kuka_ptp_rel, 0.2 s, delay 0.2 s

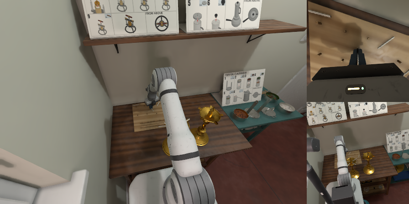R joints -1 60 81 5 33 -24, 714 17 38, 11 4 -99, 36 -93 0, 4. Torso joints 569. Base. Camera 5 135 823, 69 -14 -71, -19 -98 0

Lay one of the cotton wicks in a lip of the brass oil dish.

PTP_REL {A1 1.36, A2 -6.70, A3 5.90, A4 -1.50, A5 1.77, A6 7.74}
GRIP(0.0)
